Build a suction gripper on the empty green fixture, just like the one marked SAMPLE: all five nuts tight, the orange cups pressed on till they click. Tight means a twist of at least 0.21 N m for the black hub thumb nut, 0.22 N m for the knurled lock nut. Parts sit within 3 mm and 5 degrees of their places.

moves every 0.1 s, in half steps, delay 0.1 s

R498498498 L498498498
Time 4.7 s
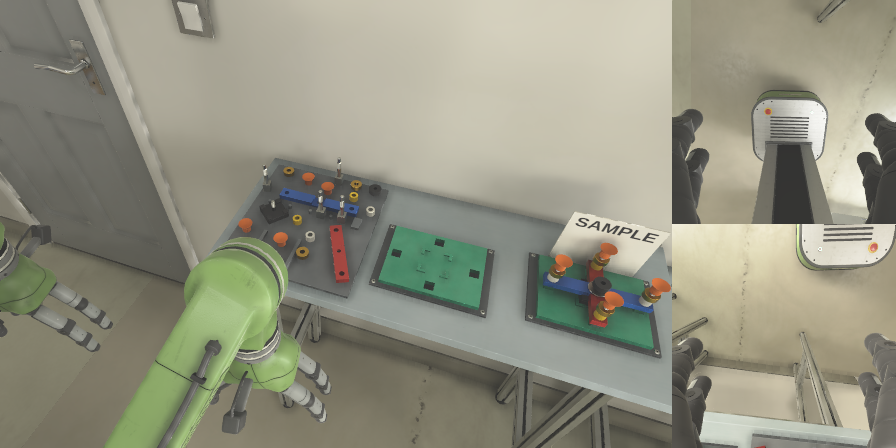C548 R475645306500600500401500517126t518426647i518574647m482574647r482426647e436608244 L391645331500600500599500483126t518574647i518426647m482426647r482574647e346598271

B503500500
B510500500
R500500500 L500500500 B519500500
B529500500
B538500500
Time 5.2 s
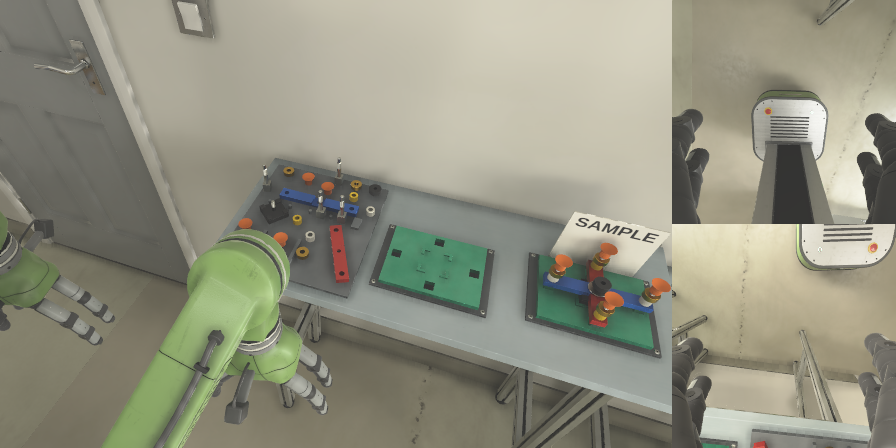C548 R476644309500600501401500517126t518426647i518574647m482574647r482426647e437608248 L392644335500600500599500483126t518574647i518426647m482426647r482574647e347598274

B546500501
B553501501
B557501501
B560500500
B560500500
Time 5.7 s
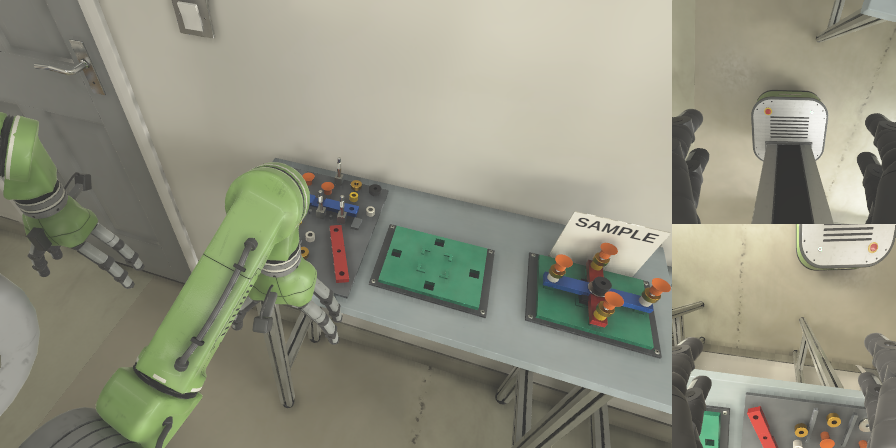C548 R481645339500600500401500517126t518426647i518574647m482574647r482426647e442608278 L397645365500600500599500483126t518574647i518426647m482426647r482574647e352598304

B560500500
B557501501
B553500501
B547500501
B540500500
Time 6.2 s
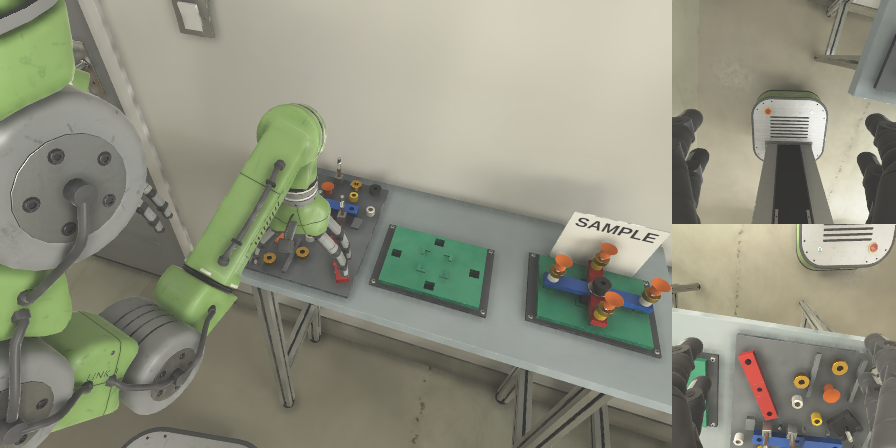C548 R485645366500600500401500516126t518426647i518574647m482574647r482426647e446608301 L401645391500600500599500484126t518574647i518426647m482426647r482574647e355598328

B532501500
B522500500
B512500500
hold
hold
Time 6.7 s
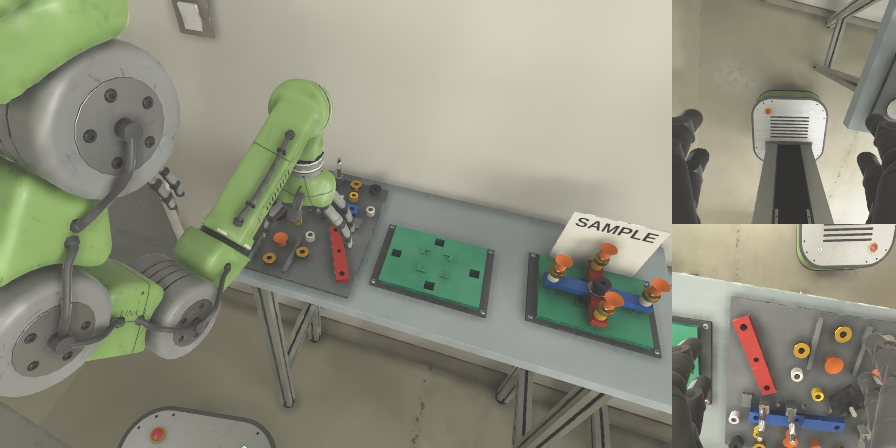C548 R487645378500600500401500516126t518426647i518574647m482574647r482426647e448608316 L403645403500600500599500484126t518574647i518426647m482426647r482574647e358598342

hold
hold
hold
hold
hold
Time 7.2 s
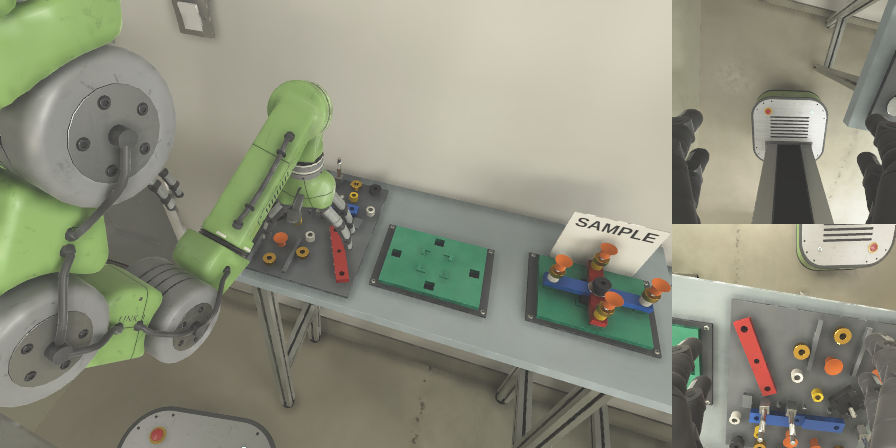C548 R487645377500600500401500516126t518426647i518574647m482574647r482426647e448608316 L403645403500600500599500484126t518574647i518426647m482426647r482574647e358598342

hold
hold
L498486498
L497472504500498500500
L487462516500494500500e506488513
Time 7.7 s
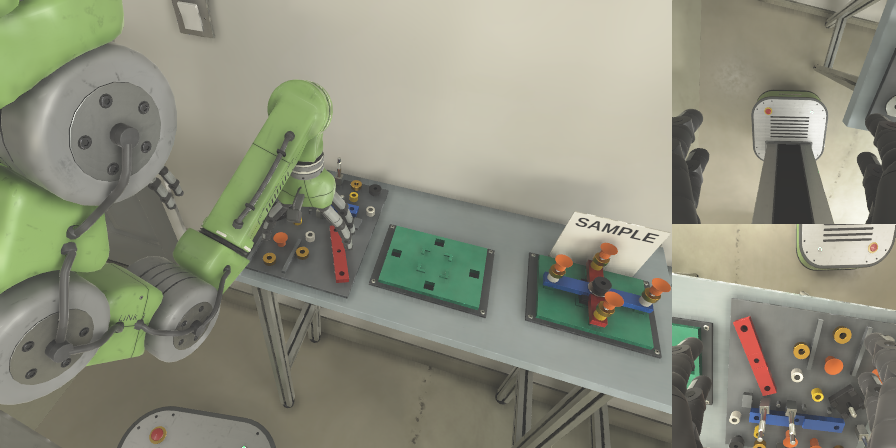C548 R487645377500600500401500516126t518426647i518574647m482574647r482426647e448608316 L403643403500600500599500484126t518574647i518426647m482426647r482574647e358598342

L473462528500488500500e505492515
L457474535500482500500e501498516
L447490533500480500500e498504514
L453498526500482500500
L467500516500488500500
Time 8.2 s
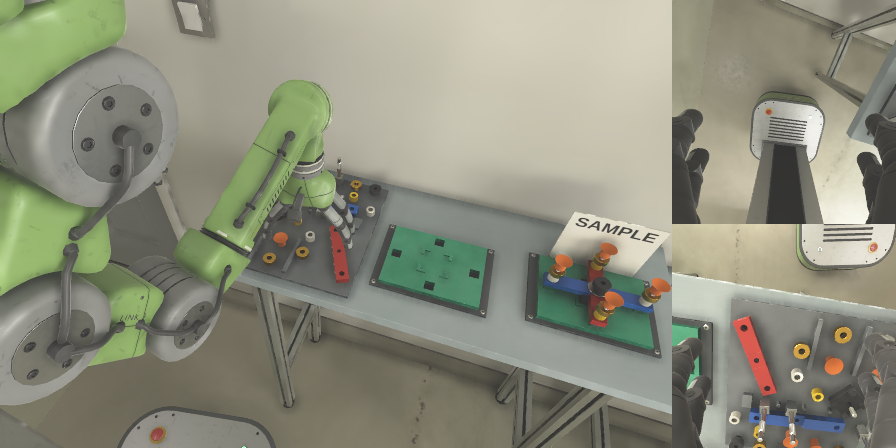C548 R487645378500600500401500516126t518426647i518574647m482574647r482426647e448608316 L394637411501600500600499497126t518574647i518426647m482426647r482574647e358596346

L483500507502494502500
L494500499
hold
L500498498500500500500
hold
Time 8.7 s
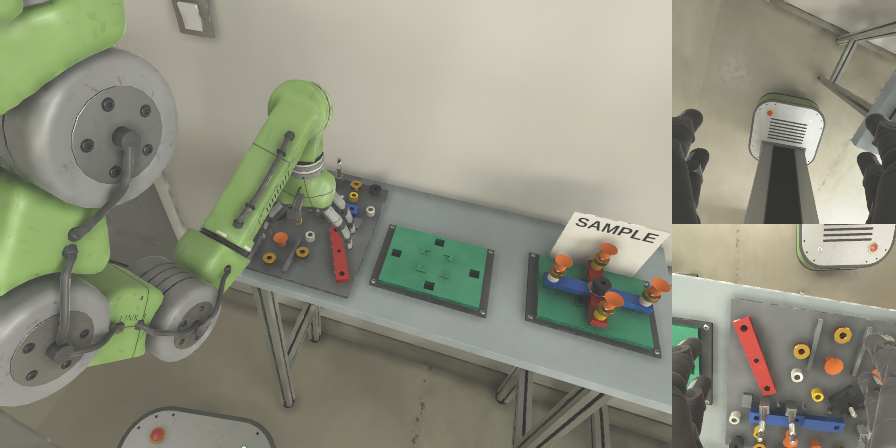C548 R487645378500600500401500516126t518426647i518574647m482574647r482426647e448608316 L391637412500600500600500501126t518574647i518426647m482426647r482574647e358597346

R498500500t500503500i500498500m500498500r500502500
R492502509500494500500t500508500i500492500m500492500r500508500
R486506522500488500500t500512500i500488500m500488500r500512500e505494507
R477514539500480500500t500510500i500489500m500489500r500511500e508492514
R470520554500474500500t500508500i500489500m500489500r500511500e512498522
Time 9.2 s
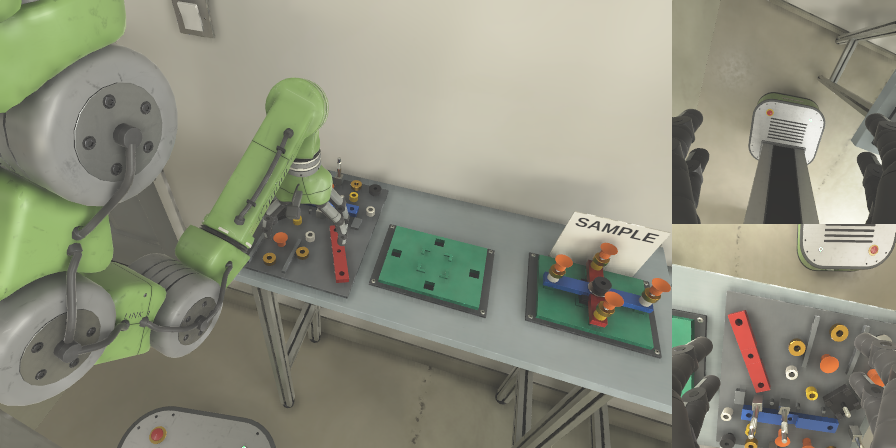C548 R484647382500600499400500509108t518438647i518562647m482562647r482438647e449607318 L391637412500600500600500501126t518574647i518426647m482426647r482574647e358596346

R464522565502470500500t500506500i500489500m500489500r500511500e514506535 L498500498
R461524570502466500500t500505500i500489500m500489500r500511500
R459526574502464500500t500505500i500489500m500489500r500511500
R456524576502462500500t500507500i500489500m500489500r500511500
R457524574502462500500t500508500i500489500m500489500r500511500
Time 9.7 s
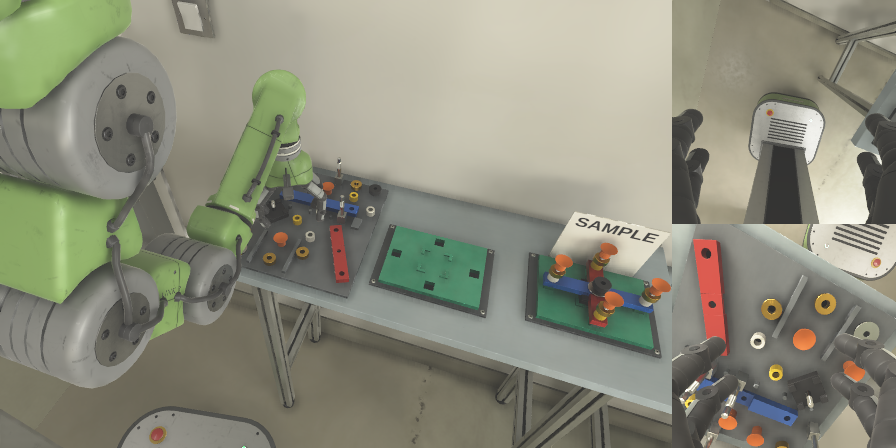C548 R476653399500600499402500482086t518446647i518548647m482548647r482452647e452609327 L391637412500600500600500501126t518574647i518426647m482426647r482574647e358596346

R459524572504464501500t500509500i500490500m500490500r500510500
R462522566504468501500t500509500i500495500m500495500r500505500
R467520559502470500500t500509500i500496500m500496500r500504500
R474514544502478500500t500508500
R483508529502486500500t500506499i500486497m500486497r500514497
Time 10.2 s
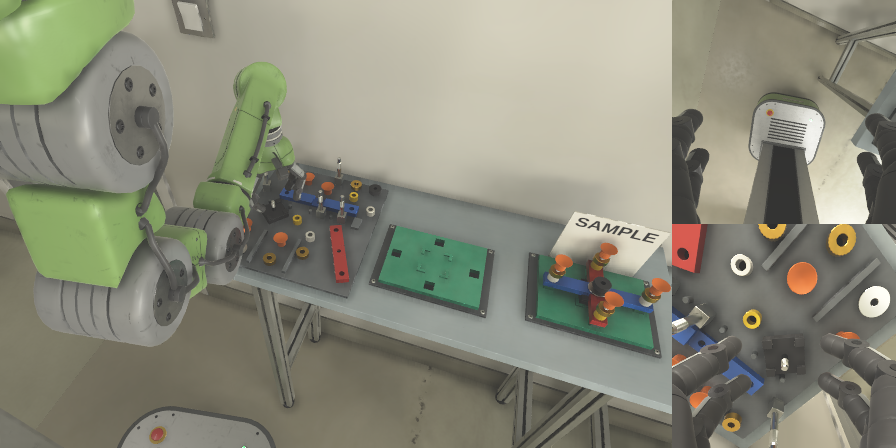C548 R466659416500600499411500454061t518460647i518537647m482537647r482463647e453610341 L391637412500600500600500501126t518574647i518426647m482426647r482574647e358596346

R490502512502492500500t500502500i500499500m500499500r500501500
R497500504t500501500i500502500m500502500r500498500
hold
R500498498
hold
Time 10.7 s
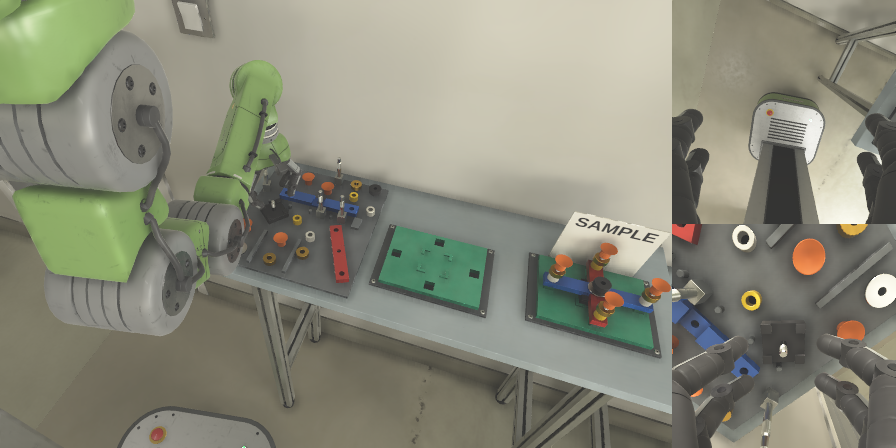C548 R465660419500600500413500450055t518464647i518535647m482535647r482465647e453610344 L391637412500600500600500501126t518574647i518426647m482426647r482574647e358596346

hold
hold
hold
R499498496
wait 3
R500516502
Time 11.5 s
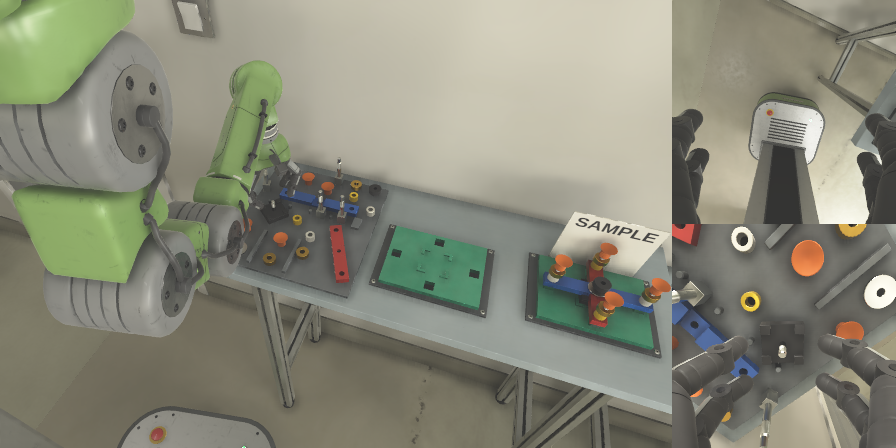C548 R465660419500600500413500450056t518464647i518535647m482535647r482464647e453610343 L391637412500600500600500501126t518574647i518426647m482426647r482574647e358596346

R500534502
R498546502
R498548500502498500500t500503500i500497500m500497500r500503500
R500538498t500505500i500495500m500495500r500505500
R501526496t500505500
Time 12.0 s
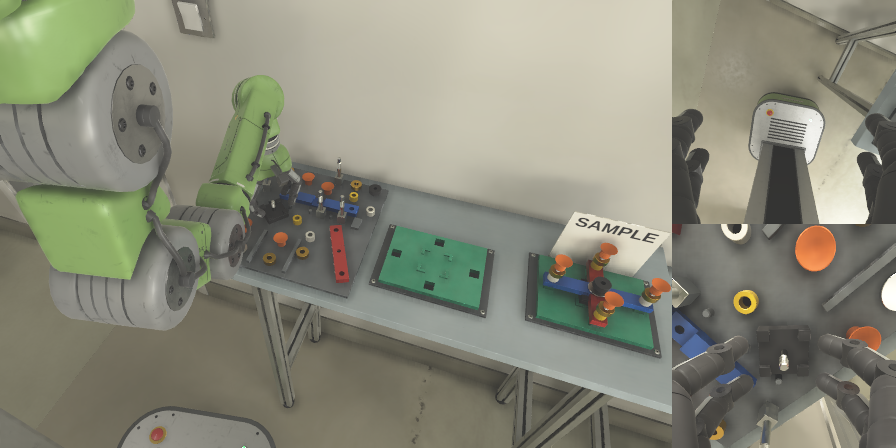C548 R464668420500600500414500450055t518464647i518535647m482535647r482465647e453612344 L391637412500600500600500501126t518574647i518426647m482426647r482574647e358596346

R500510498t500505500i500495500m500495500r500505500
Rt500506500i500499500m500495500r500501500
Rt500506499i500492499m500493499r500508499
Rt500514496i500479494m500480494r500521494
Rt500522492i500467488m500468488r500532488
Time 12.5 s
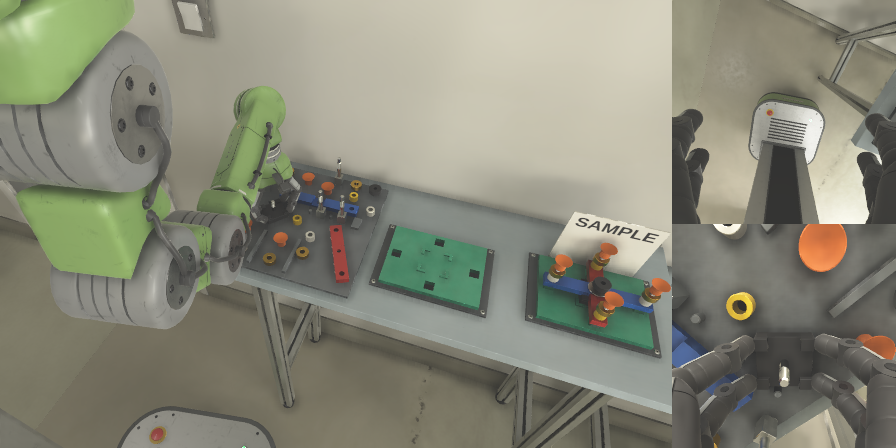C548 R465672419500600500414500449046t518470647i518532647m482531647r482469647e453614343 L391637412500600500600500501126t518574647i518426647m482426647r482574647e358596346

Rt500523491i500465487m500466487r500534487
R498496498t500523492r500533488
R498492498r500532488
R498486500
R500484500
R500488498
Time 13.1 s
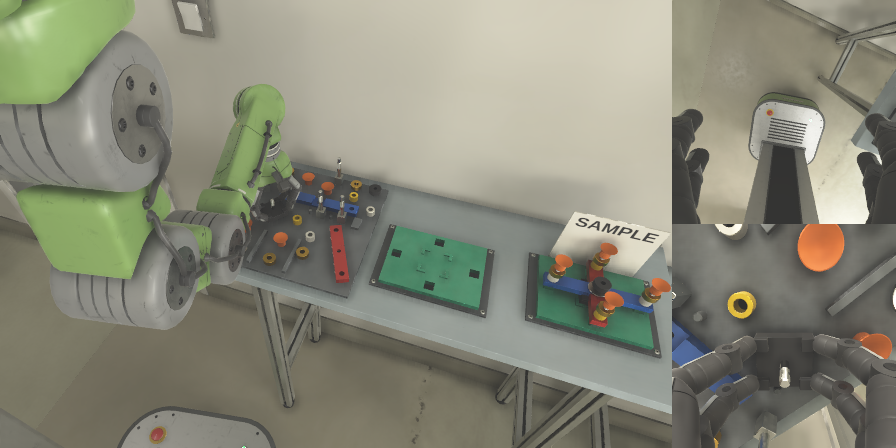C548 R464670419500600501414500449044t518471646i518531646m482530646r482470646e453613343 L391637412500600500600500501126t518574647i518426647m482426647r482574647e358596346

hold
hold
hold
R498502498
R498504498t500517495i500474492m500474492r500525493
Rt500506498i500491498m500491498r500509498
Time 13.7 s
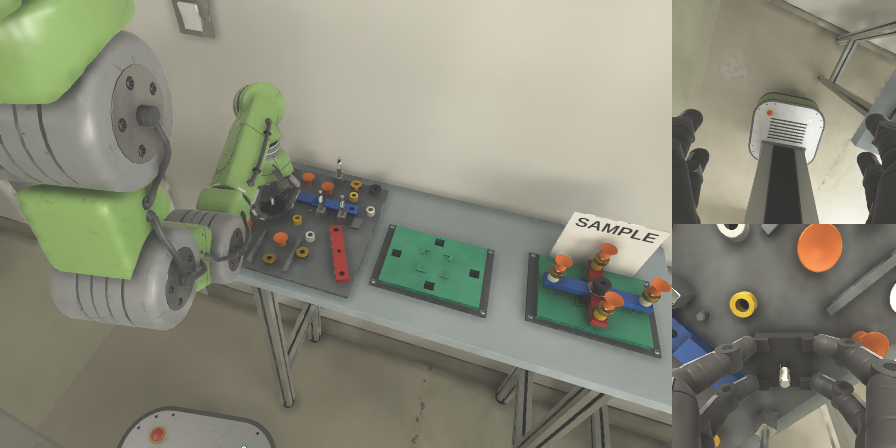C548 R465670419500600500414500449044t518471646i518531646m482530646r482470646e453613343 L391637412500600500600500501126t518574647i518426647m482426647r482574647e358596346

Rt500499500i500501500m500501500r500499500
Rt500499500m500501500r500499500
Rt500499500i500502500m500502500r500499500
Rt500498500i500502500m500502500r500498500
Rt500496500i500503500m500503500r500497500
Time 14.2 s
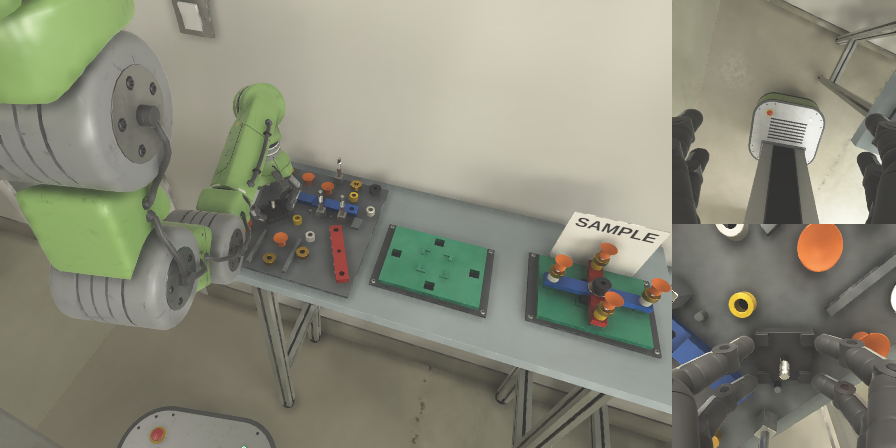C548 R465670419500600500414500449048t518469646i518533646m482532646r482468646e453613343 L391637412500600500600500501126t518574647i518426647m482426647r482574647e358596346

Rt500496500m500503500r500497500
Rr500497500
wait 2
R498488500500502498500
R498476500503502496500
R496462499503502494500
R494456499503502492500
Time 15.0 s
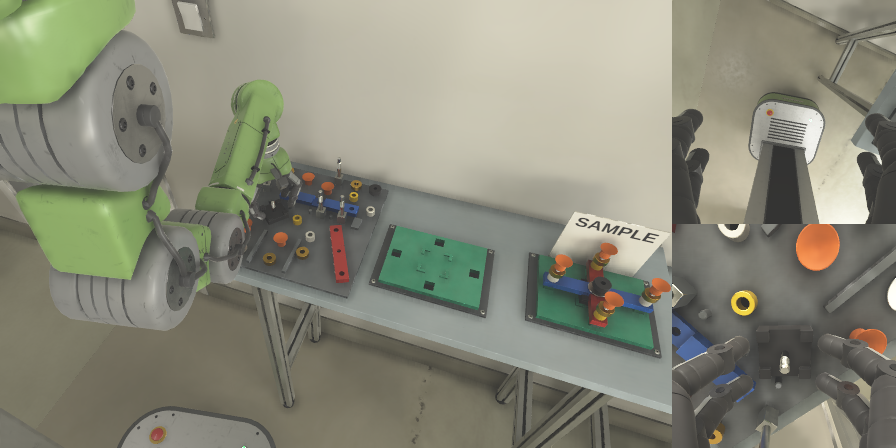C548 R464668420501600501413502450055t518465646i518536646m482535646r482464646e453613343 L391637412500600500600500501126t518574647i518426647m482426647r482574647e358596346

R494458501503502492500
R496470499
R498484500502500498500
hold
R500500498500500500500
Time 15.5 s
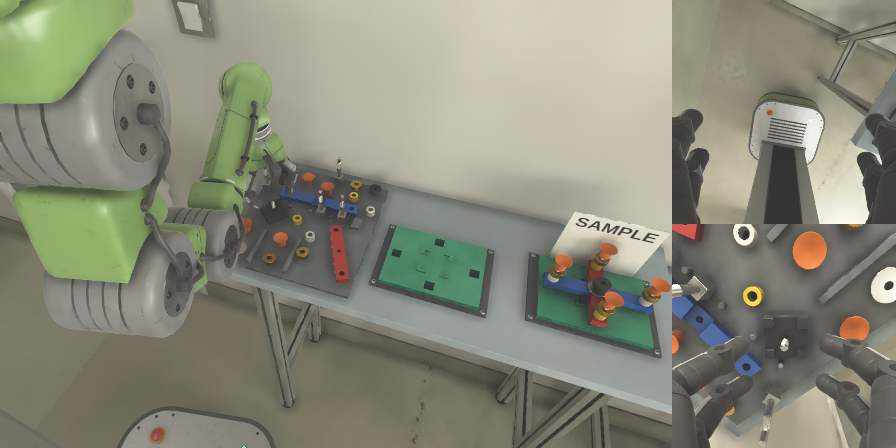C548 R464659420506600504413507451055t518465646i518536646m482535646r482464646e452611342 L391637412500600500600500501126t518574647i518426647m482426647r482574647e358596346

hold
R500500498t500497500i500502500m500503500r500498500
R503512496497500506500
R505528493494502509500
R505544493494502509500
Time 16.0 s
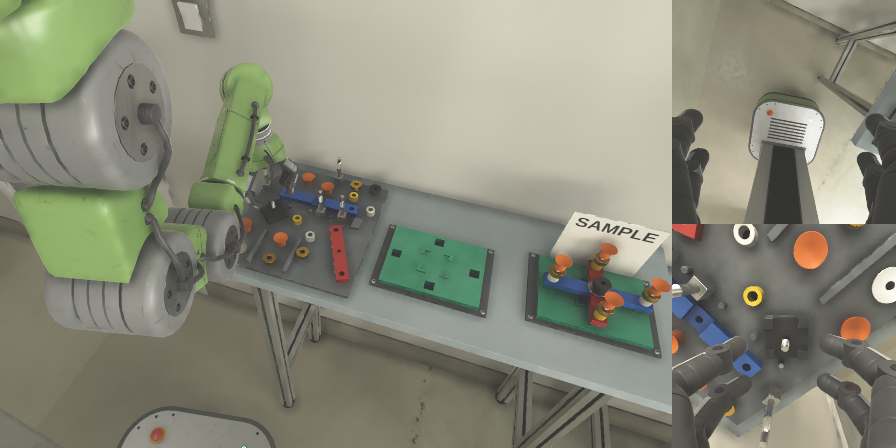C548 R464661420504600503413505451058t518463646i518537646m482537646r482463646e452611342 L391637412500600500600500501126t518574647i518426647m482426647r482574647e358596346

R503552494t500503500i500497500m500497500r500503500
R501542496500500502500t500505500i500495500m500495500r500505500
R499528496
R498512498t500505500i500495500m500495500r500505500
Rt500505500i500495500m500495500r500505500
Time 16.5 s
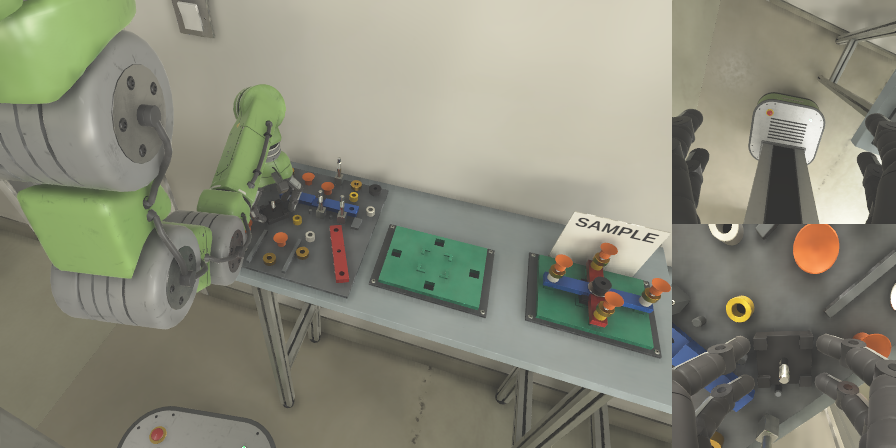C548 R465671419500600500412500452051t518466646i518534646m482534646r482466646e453614343 L391637412500600500600500501126t518574647i518426647m482426647r482574647e358596346

Ri500495500m500495500
Ri500495499m500495499r500505499
Rt500512497i500482496m500482496r500518496
Rt500521494i500470490m500470490r500530490
Rt500524492i500467488m500467488r500533488
hold
R500496498
R500492498
R498486498t500522493
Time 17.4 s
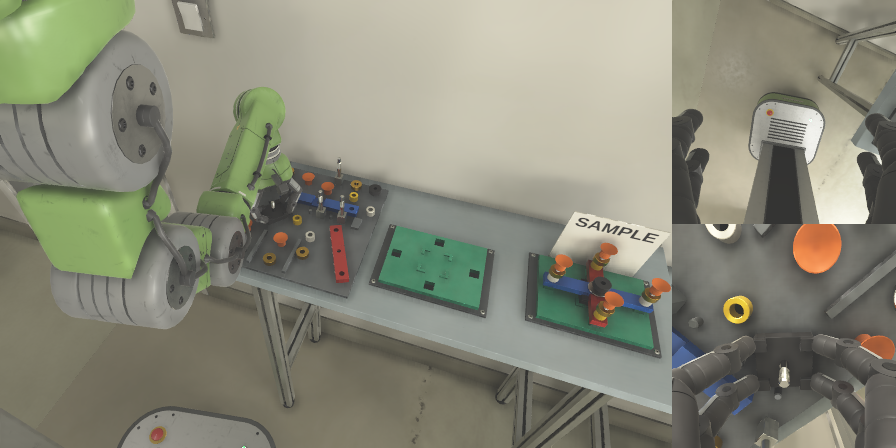C548 R465672419500600500412500452044t518470646i518530646m482530646r482470646e453614342 L391637412500600500600500501126t518574647i518426647m482426647r482574647e358596346

R498484498
hold
R500494498
hold
hold
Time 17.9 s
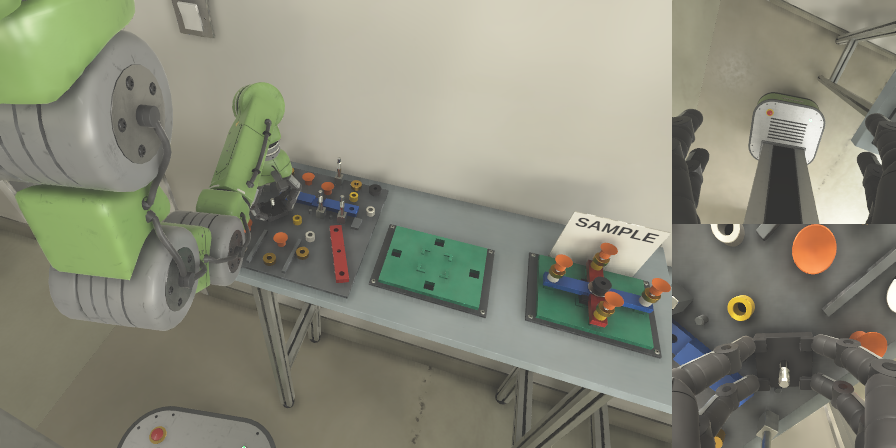C548 R465669419500600500412500452044t518470646i518530646m482530646r482470646e453613342 L391637412500600500600500501126t518574647i518426647m482426647r482574647e358596346

R498482498
R500462498
R507434495500502500500
R518420491500506500500
R542420479500514500500
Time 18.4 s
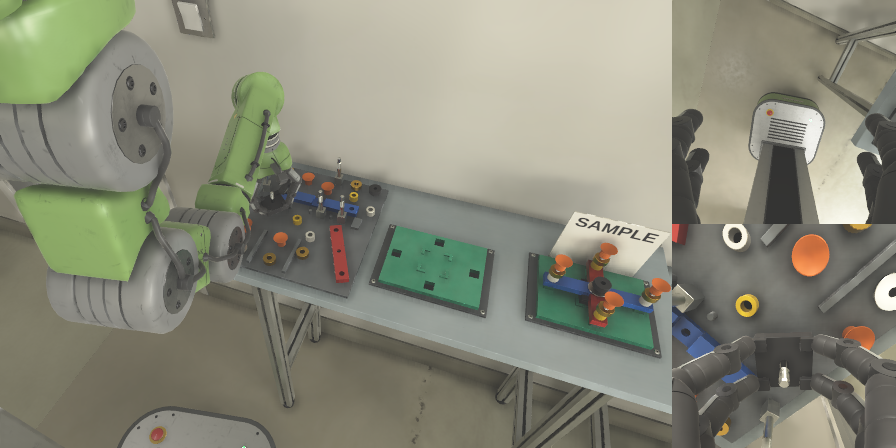C548 R466660418500600501412500453044t518470646i518530646m482530646r482470646e453610343 L391637412500600500600500501126t518574647i518426647m482426647r482574647e358596346

R569436467500520500500
R589458459498526502500
R597476454498528500500
R602488453498530500500
R604494451498530500500
